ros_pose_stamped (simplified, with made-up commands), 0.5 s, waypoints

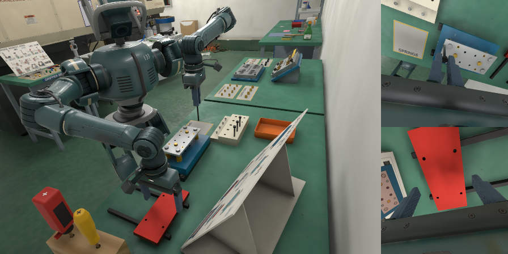R 564 -216 65, -1 0 -100, -92 -38 0, 100. L 384 97 212, 0 1 -100, 48 -88 0, 11. Base. Camera 963 -400 565, -67 53 -52, 65 75 -9
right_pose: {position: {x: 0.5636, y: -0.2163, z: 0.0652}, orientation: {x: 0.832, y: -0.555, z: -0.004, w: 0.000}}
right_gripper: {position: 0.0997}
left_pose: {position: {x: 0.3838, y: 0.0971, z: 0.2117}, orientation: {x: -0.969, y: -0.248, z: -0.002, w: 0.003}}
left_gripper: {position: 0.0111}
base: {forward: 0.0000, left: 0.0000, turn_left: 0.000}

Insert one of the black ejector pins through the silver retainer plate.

right_pose: {position: {x: 0.5636, y: -0.2160, z: 0.0655}, orientation: {x: 0.834, y: -0.552, z: -0.001, w: -0.001}}
left_pose: {position: {x: 0.3674, y: 0.0122, z: 0.2011}, orientation: {x: -0.969, y: -0.247, z: 0.002, w: -0.002}}
left_gripper: {position: 0.0080}
base: {forward: -0.0003, left: 0.0001, turn_left: 0.000}
